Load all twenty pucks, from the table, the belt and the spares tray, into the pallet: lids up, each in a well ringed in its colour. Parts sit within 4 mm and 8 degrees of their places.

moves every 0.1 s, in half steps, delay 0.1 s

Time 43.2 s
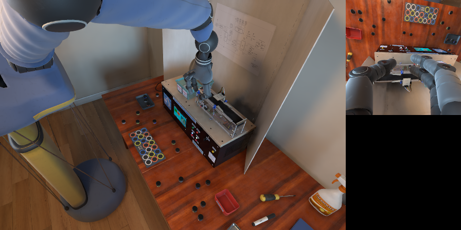C545 R527634419498598519446483582031t500472676i515526678m485526678e458511325

R485544474510498503500
R484546480510498503500
R484548486510498501500e495570457
R481552488510498501500e495576457
R481556490510498501500e497578461
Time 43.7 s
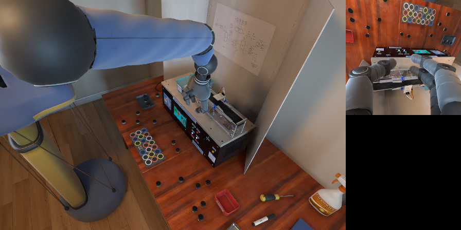C545 R524646413495596528446474580031t500472676i515526678m485526678e455526313

R485556490508500503500e500572470
R487558490e502572472
R489560489502500500500e503568478
R487560488502500500500e501564480
R487562488e502564484
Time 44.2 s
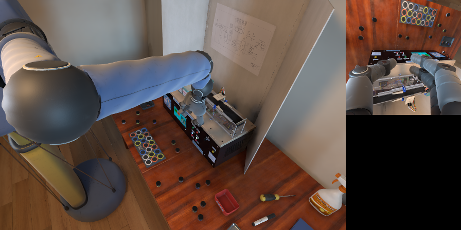C545 R521662410493594535446468577031t500472676i515526678m485526678e455544305

R485566494e504564486
R484564498e507562493
R483566504500498500500e510566497
R483564510e512568502
R480566514498496500500e514566502
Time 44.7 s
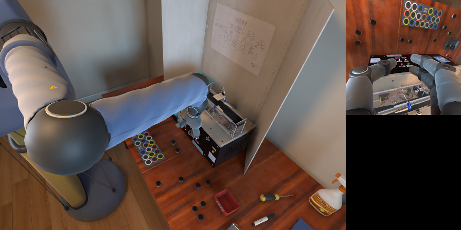C545 R518680409492593535445467577031t500472676i515526678m485526678e456560302

R480564516498496500500e515562506
R477564519498494500500e517560508
R477560525498494500500
R476558527498492500500
R476558529496492499500
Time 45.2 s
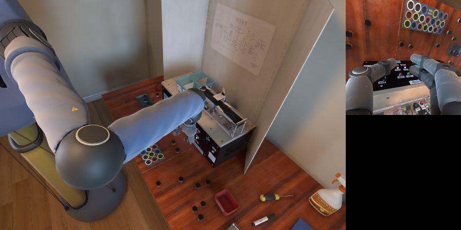C545 R513698414490594534442467574031t500472676i515526678m485526678e460576304

R476556531496490499500
R475552535496490499500e527548526
R477550535496488498500e527538528
R477552541496486498500e532540534
R472560547494484497500e537546541
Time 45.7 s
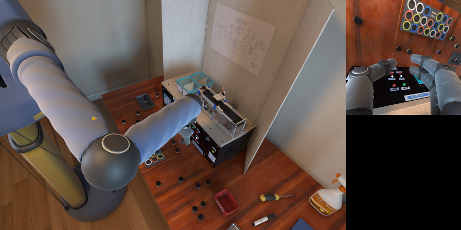C545 R508711421488594531436469570031t500472676i515526678m485526678e465588309

R476550543494486497500e535538541
R479540538494488497500e528530534
R480534534495486495500e528528536
R482532532495486495500e527528538
R484528532495486495500e527524538
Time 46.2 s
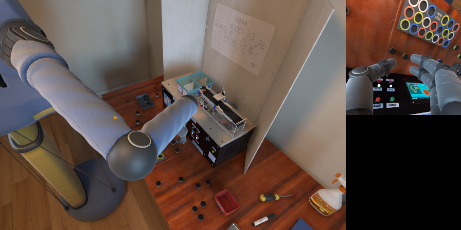C545 R503725431486596525427473562031t500472676i515526678m485526678e474598319

R486526532495486495500e529518540
R486524530495486495500e527514538
R488522529495486495500e527512540
R491520527495486495500e526510537
R493516525493486493500e526508537
